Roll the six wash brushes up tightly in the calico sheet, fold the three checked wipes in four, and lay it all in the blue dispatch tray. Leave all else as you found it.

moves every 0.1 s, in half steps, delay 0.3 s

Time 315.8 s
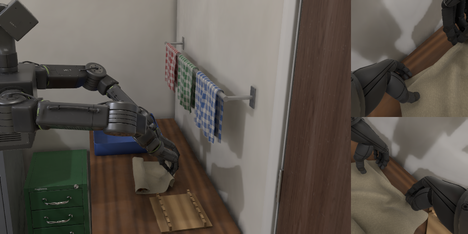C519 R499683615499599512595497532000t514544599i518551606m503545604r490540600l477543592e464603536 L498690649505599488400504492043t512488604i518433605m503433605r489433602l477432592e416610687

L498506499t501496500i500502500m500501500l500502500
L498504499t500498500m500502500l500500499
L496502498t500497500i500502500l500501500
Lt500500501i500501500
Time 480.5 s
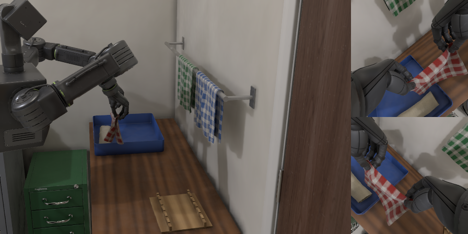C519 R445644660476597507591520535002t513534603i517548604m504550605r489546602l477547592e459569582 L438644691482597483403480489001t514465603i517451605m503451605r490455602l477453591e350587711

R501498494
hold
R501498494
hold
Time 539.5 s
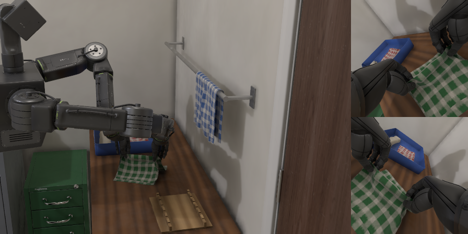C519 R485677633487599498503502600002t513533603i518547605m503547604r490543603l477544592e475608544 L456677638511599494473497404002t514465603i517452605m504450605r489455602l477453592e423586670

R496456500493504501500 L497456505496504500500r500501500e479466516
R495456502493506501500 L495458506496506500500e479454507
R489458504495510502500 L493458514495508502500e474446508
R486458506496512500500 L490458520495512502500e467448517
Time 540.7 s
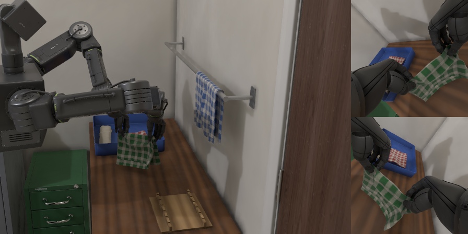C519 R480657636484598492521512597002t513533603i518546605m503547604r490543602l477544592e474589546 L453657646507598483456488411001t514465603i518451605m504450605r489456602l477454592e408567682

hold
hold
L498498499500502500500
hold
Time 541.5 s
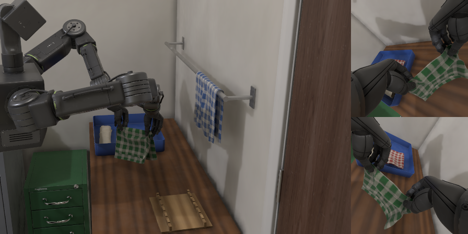C519 R478653637482598490528514595002t513533603i518546605m503547604r490543602l477544592e473584548 L451653649504598481449485415001t514465603i518451605m504450605r489456602l477454592e400566689

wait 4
R498498499500502500500
R495498502500504500500 L496498503500502500500
R489496504500508500500 L494496508500506500500
R480494508500514500500e492476516 L491492518500514500500
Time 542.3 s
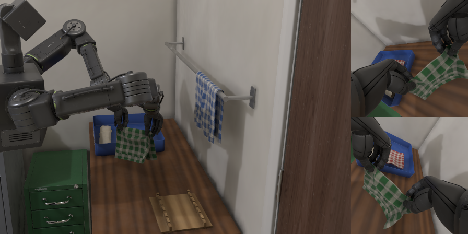C519 R478653637482598490528514595002t513533603i518546605m503547604r490543602l477544592e473584548 L451653649504598481449485415001t514465603i518451605m504450605r489456602l477454592e400566689

R473490514500522500500 L491490529500522500500
R464488520499530502500 L488488539497530501500e442514547
R460484523497534501500 L485486544497534501500e430530557
R455484525497536501500 L486486549497536501500e424544561
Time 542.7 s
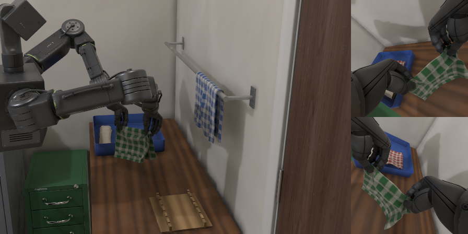C519 R477653638482598491533514593002t513533603i518546605m503547604r490543602l477544592e472583549 L451653651503598480445485418001t514465603i518451605m504450605r489456602l477454592e398566691

R455484525497538501500 L486484549499538502500e420548559
R455484525499538502500e481474540 L485484550499538502500e419550554
R455484525499538502500e487490536 L486484549499538502500e420552546
R455484525499538502500e493504532 L486484549499538502500e424552539
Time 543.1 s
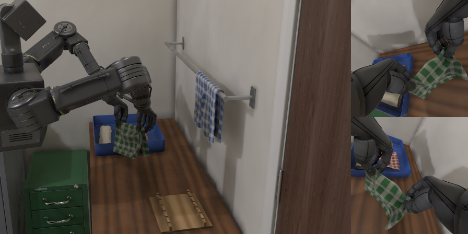C519 R470651642480598494550516585002t513533603i518546605m503547604r490543602l477544592e469575554 L449650658499598479431484430001t514465603i518452605m504450605r489456602l477454592e387569699

R456486523499538502500e492510534 L487484549499538502500e429548532
R457484524499538502500e488504539 L486484549499538502500
R456484523499538502500 L486484549499538502500
R455484525499538502500 L486484547500538500500e445528513
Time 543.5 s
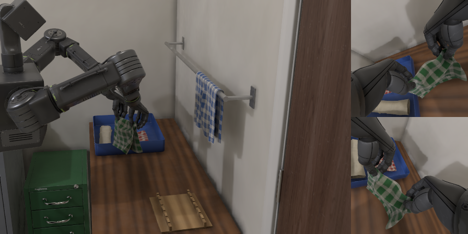C519 R463648647478597498567517572002t513533603i518546605m503547604r490543603l477544592e467572560 L446648667493597479418482446001t514465603i518452605m504450605r489456602l477454592e374578707

R455484525499540502500 L486484547497538501500e449536513
R455484525499540502500 L486484547497538501500
R456484523499538502500 L486486547499538502500
R459486520499534502500e477502544 L488486543499536502500
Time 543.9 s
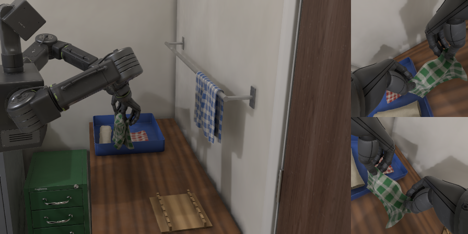C519 R456646651477597502581518556002t513533603i518546605m503547604r490543603l477544592e464571567 L444646675488597480408481465001t514465603i518452605m504450605r489456602l477454592e363583711

R464486518499530502500e484514537 L488486539499532502500
R472490513499524502500e493522528 L491488527500524500500
R480492508499516502500e499522520 L493492519500518500500
Re501516512
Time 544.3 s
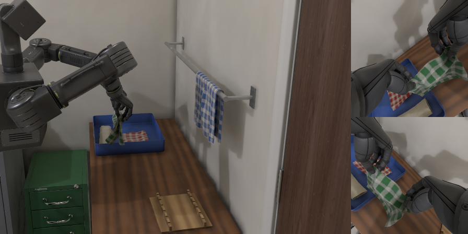C519 R449644656477597506591520537002t513533603i518546605m503547604r490543603l477544592e459569575 L442644683482597482403480486001t514465603i518452605m504450605r489456602l477454592e356588712

R494496499500504500500
L498498499
hold
hold
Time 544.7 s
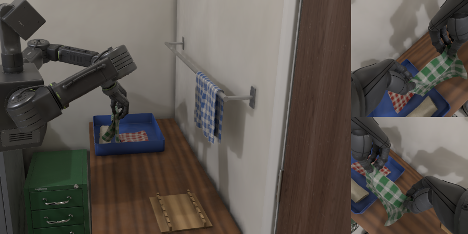C519 R446642658476597508594521529002t513533603i518546605m503547604r490543603l477544592e458572578 L441642687481597484402480495001t514465603i518452605m504450605r489456602l477454592e354589712

R499500497
hold
hold
R500500496
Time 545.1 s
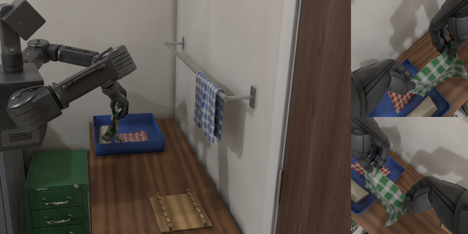C519 R446642657477597508594520528002t513533603i518546605m503547604r490543603l477544592e458572578 L441642687481597484402480495001t514465603i518452605m504450605r489456602l477454592e354589712

hold
hold
R500500496
hold
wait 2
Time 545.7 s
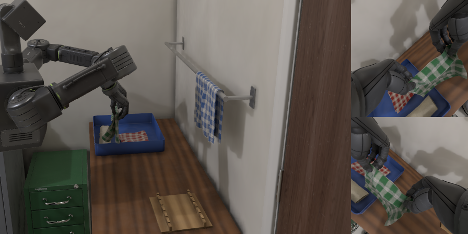C519 R446643657477597508594520528002t513533603i518546605m503547604r490543603l477544592e458572578 L441642687481597484402480495001t514465603i518452605m504450605r489456602l477454592e354589712

R499498497 B506498509
B517493524
B531489542
B541486556
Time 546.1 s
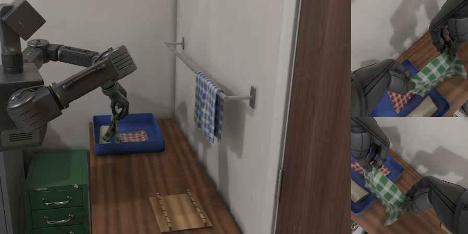C519 R446643657477597508594520528002t513533603i518546605m503547604r490543603l477544592e458572578 L441642687481597484402480495001t514465603i518452605m504450605r489456602l477454592e354589712

B548484564
B549483566
B545485562
B537488552
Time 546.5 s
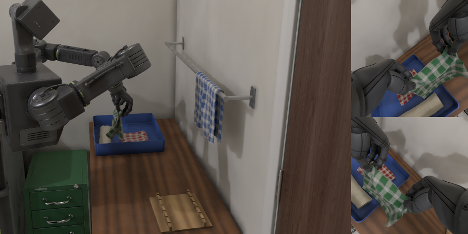C519 R450643669476597505589520540002t513533603i518546605m503547604r490543603l477544592e470572590 L440642698483597481404480482001t514465603i518452605m504450605r489456602l477454592e352589712

B526491536
B512495518
hold
hold
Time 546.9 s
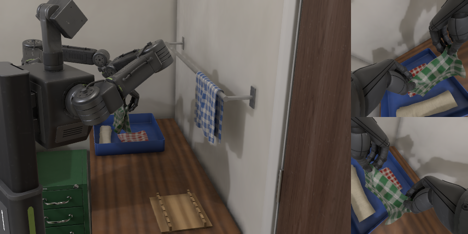C519 R453643685475597501581521555002t513533603i518546605m503547604r490543603l477544592e486572612 L439643712486597479408479467001t514465603i518452605m504450605r489456602l477454592e348589710

hold
hold
hold
hold
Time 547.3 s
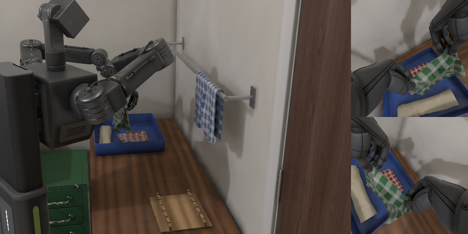C519 R451642686476597500580520556002t513533603i518546605m503547604r490543603l477544592e488572615 L437642713487597479409480465001t514465603i518452605m504450605r489456602l477454592e347589710

hold
hold
hold
hold
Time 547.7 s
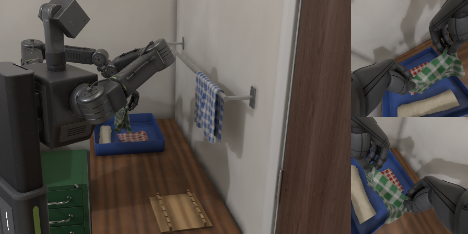C519 R452643687475597500580520556002t513533603i518546605m503547604r490543603l477544592e489572615 L438643713486597478409479465001t514465603i518452605m504450605r489456602l477454592e347589710

hold
hold
hold
hold
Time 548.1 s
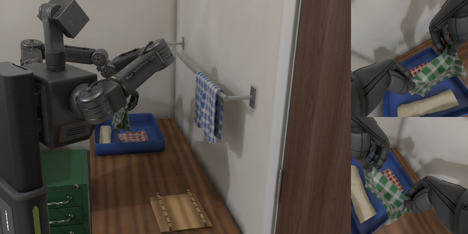C519 R452643687475597500580520556002t513533603i518546605m503547604r490543603l477544592e489572615 L438642713487597478409480465001t514465603i518452605m504450605r489456602l477454592e347589710

hold
hold
hold
hold
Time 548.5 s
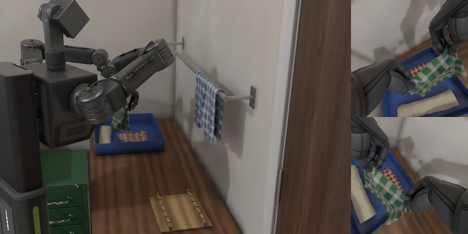C519 R452643687475597500580520556002t513533603i518546605m503547604r490543603l477544592e489572615 L438642713487597478409480465001t514465603i518452605m504450605r489456602l477454592e347589710

hold
hold
hold
hold
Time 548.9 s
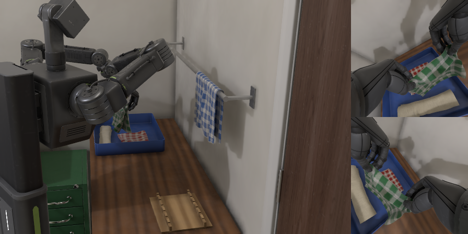C519 R452643687475597500580520556002t513533603i518546605m503547604r490543603l477544592e489572615 L438642713487597478409480465001t514465603i518452605m504450605r489456602l477454592e347589710

hold
hold
hold
hold
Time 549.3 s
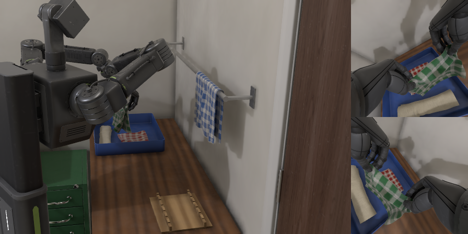C519 R452643687475597500580520556002t513533603i518546605m503547604r490543603l477544592e489572615 L438642713487597478409480465001t514465603i518452605m504450605r489456602l477454592e347589710

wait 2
R497500501 L499500502
R495500506500502500500e500518509 L497500507500502500500
R490500515500506500500e496532518 L494500517500506500500
R484502523500508500500e492544525 L491500527500508500500
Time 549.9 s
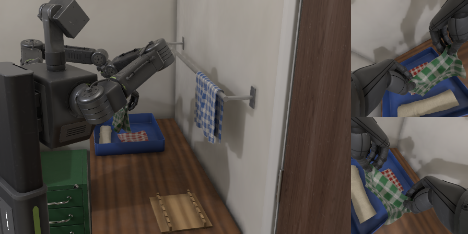C519 R452643687475597500580520556002t513533603i518546605m503547604r490543603l477544592e489572615 L438642713487597478409480465001t514465603i518452605m504450605r489456602l477454592e347589710

R480502533502510501500e485548531 L491502538502510501500
R475502539502512501500e472540535 L488504543502512501500
R473504542502512501500 L486504547502514501500
R473504542500514500500 L486504549502514501500
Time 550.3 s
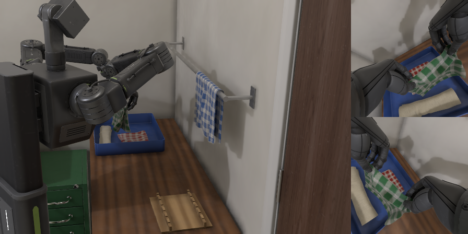C519 R451643689475597500581520554002t513533603i518546605m503547604r490543603l477544592e488576618 L437643716486597479408479467001t514465603i518452605m504450605r489456602l477454592e347589710

R472506540500514500500 L486506547500514500500
R474510536502514501500 L487510545500514500500
R475518533502514501500 L490518540502514501500
R477526529502514501500 L491526533502514501500
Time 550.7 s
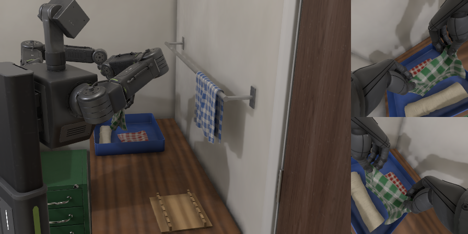C519 R447644696475597502585521549002t513533603i518546605m503547604r490543603l477544592e483581623 L435644724484597480406479474001t514465603i518452605m504450605r489456602l477454592e347590710

R477534524502514501500 L491534527502514501500
R477540520502514501500e466552524 L493540523502514501500
R480542515501512503500 L494542522501512503500
R485542513501512503500 L498540519501510503500
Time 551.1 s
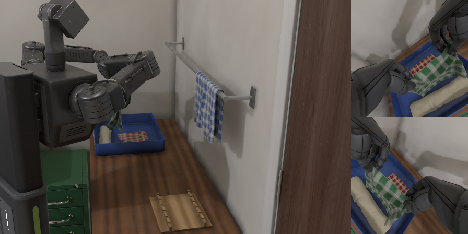C519 R443646702475597504588521542002t513533603i518546605m503547604r490543603l477544592e475585628 L433646731482597481404479481001t514465603i518452605m504450605r489456602l477454592e349591711

R496538509499508502500 L503538512499508502500
R503534508499506502500 L509534509499506502500
R511532505e496536503 L515530505501504503500
R516530503500502504500e507540499 L518528504500502504500
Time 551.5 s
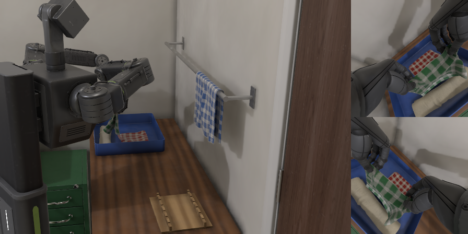C519 R439653706474596506591522535002t513533603i518546605m503547604r490543603l477544592e471592632 L432653735480596483403478488001t514465603i518452605m504450605r489456602l477454592e351593712

R521528501e512540497 L521528501500500504500
R526528501500500504500 L523528502500500504500e540502508
R528528502500500504500 L528530502500500504500e545506508
R530530503499500506500 L530528503499500506500e554502508
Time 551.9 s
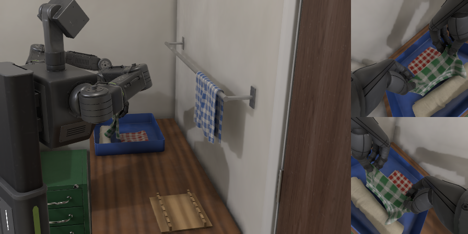C519 R440659708473596506592524533002t513533603i518546605m503547604r490543603l477544592e469598632 L434659737478596483403476491001t514465603i518452605m504450605r489456602l477454592e356595713

R531530504499500506500 L531530504499500506500
R536532504498500508500e509538495 L536530504499500506500
R538530505498500508500e511542492 L536530504499500506500
R536532504498500508500e509542491 L538530505499500506500
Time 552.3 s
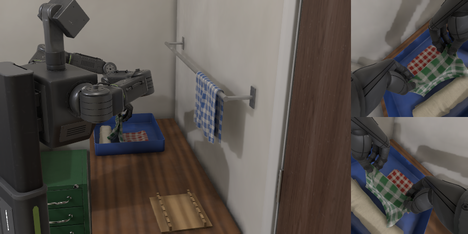C519 R444664709470595506591526533002t513533603i518546605m503547604r490543603l477544592e472602632 L438664738475595482404473491001t514465603i518452605m504450605r489456602l477454592e362595714

R536532504499500506500 L536530504499500506500
R536530504499500506500 L536530504499500506500
R536528504499500506500 L536528504498500508500
R536528504499500506500 L536528504500500509500
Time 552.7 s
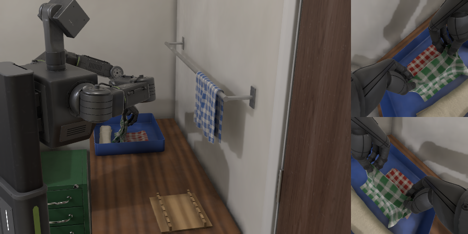C519 R450669710466594505589531532002t513533603i518546605m503547604r490543603l477544592e474608630 L444669739471594481405469492001t514465603i518452605m504450605r489456602l477454592e372596715

R536526504499500506500 L534526503500500509500
R536524504501500507500 L536524504501500507500
R534524503500500509500 L533524505499500506500
R534524503498502508500 L533524505499500506500
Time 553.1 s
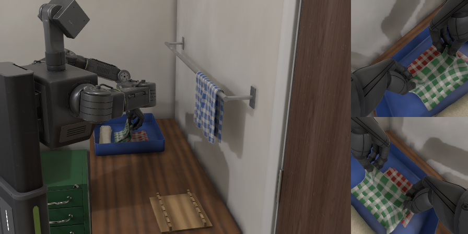C519 R456675711462593504588535532002t513533603i518546605m503547604r490543603l477544592e475612630 L450674740467592480407465492001t514465603i518452605m504451605r489456602l477454592e381600715

R532524502498502508500 L533524505499500506500
R531522504499500506500 L532522502499500506500
R530520503500500504500 L530518503500500504500
R528518502500500504500 L528518502500500504500
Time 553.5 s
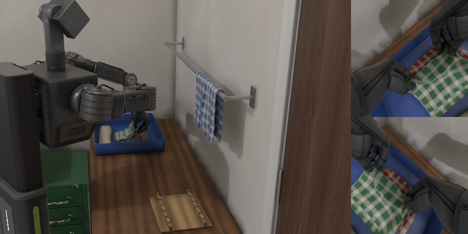C519 R462679712458591503586539532002t513533603i518546605m503547604r490543603l477544592e475615629 L455679742463591479408461492001t514465603i518452605m504451605r489456602l477454592e391604713

R524514501 L523514502
R520512501 L520512501501500503500
R514508498 L514508498
R510506498500500500500 L508504497
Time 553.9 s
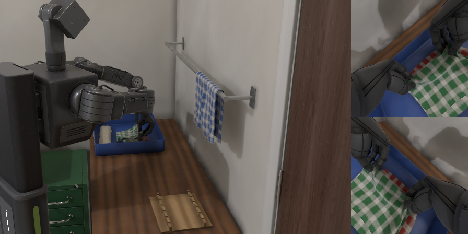C519 R467683713455589502585542531002t513533603i518546605m503547604r490543603l477544592e472618630 L460683743460589479409458493001t514465603i518452605m504451605r489456602l477454592e401609710

hold
hold
L500498496
hold
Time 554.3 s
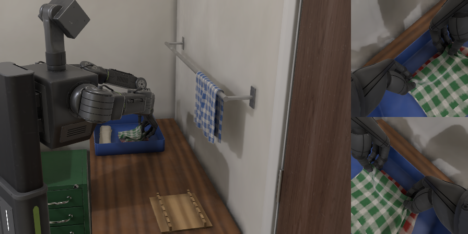C519 R469685714454589502585543531002t513533603i518546605m503547604r490543603l477544592e470619630 L463684744459589479410457493001t514465603i518452605m504451605r489456602l477454592e407612707

hold
hold
hold
R499496493
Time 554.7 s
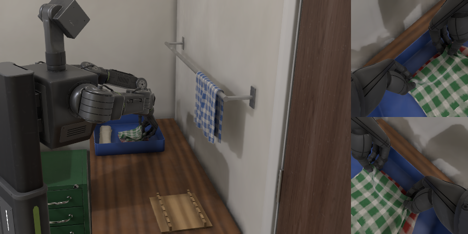C519 R470685714454589502585543531002t513533603i518546605m503547604r490543603l477544592e468619631 L464685744459589479410457493001t514465603i518452605m504451605r489456602l477454592e407613706

R497494492 L496496494
hold
L496494494
R499496493
hold
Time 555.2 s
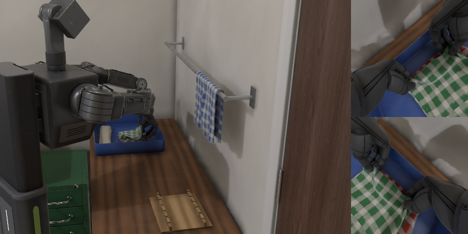C519 R470685714454589502585543531002t513533603i518546605m503547604r490543603l477544592e469619630 L464685743459589479410457493001t514465603i518452605m504451605r489456602l477454592e407613706

L498498495499500502500
hold
hold
R500498496
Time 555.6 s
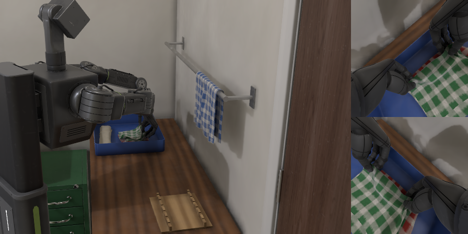C519 R469684714454589502585543531002t513533603i518546605m503547604r490543603l477544592e470619630 L463684743459589479410457493001t514465603i518452605m504451605r489456602l477454592e406612707

R502500496 L500498496501500498500
R502502496501500498500t501506499i500496499m500499500r500501500l499501500 L500500496502500496500t499496498i500504499r500499500l500499500
R504502495501500494500t500499500i500502500m500502500r500506500l500505500 L502502496501500494500t499503500i499500500m500499500r500495500l500495500
R504502495503500490500t500495501i500505500m500504501r500507500l500506500 L504502497503500490500t498507501i500497500m500498500r500493500l500494500
